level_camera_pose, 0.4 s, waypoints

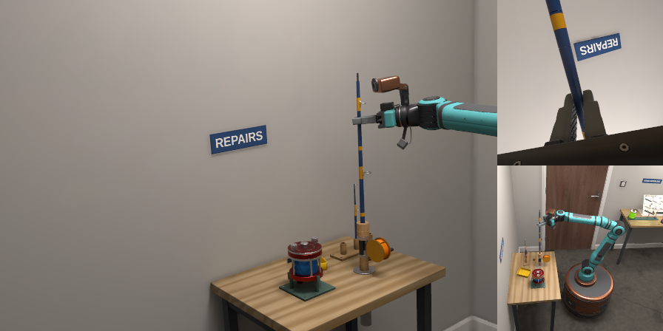R 319 227 1651, -90 8 42, -42 0 -91, 10. Base. Camera 722, -2 20 98, 100 8 0
R580557663410508542458500409010 B500500500

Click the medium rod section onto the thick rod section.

R580556663410508542458500409030
